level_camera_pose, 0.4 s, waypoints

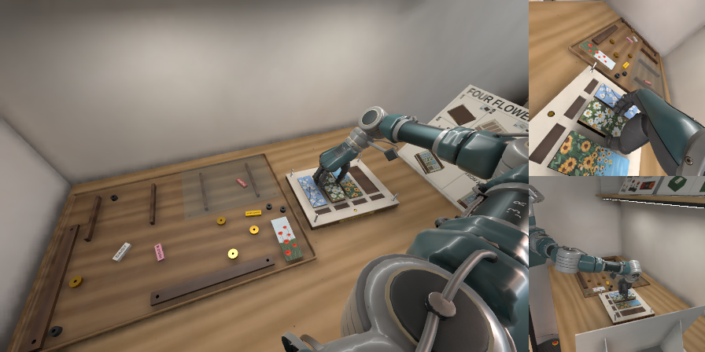R 212 511 457, 0 100 -1, -96 0 -28, 43, tips 15 16 124, 24 74 125, 6 74 125, -10 42 56, -22 42 51. Base. Head -38 46. Camera 558, 0 72 69, 100 0 0
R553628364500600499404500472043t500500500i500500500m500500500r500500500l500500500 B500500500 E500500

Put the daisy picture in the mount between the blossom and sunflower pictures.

R553630364500600500404500472029t501513498i499493499m500494498
